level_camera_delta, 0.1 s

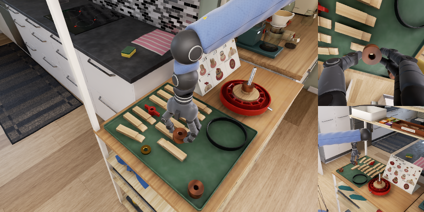R 76 621 496, 0 100 0, 88 0 -48, 45, tips 0 -34 176, 15 33 178, -15 34 178. Base. Camera 736, -1 69 72, 100 1 0

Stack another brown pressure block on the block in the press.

R547477540500500499486t500515496i500488497m500487497 B500500500
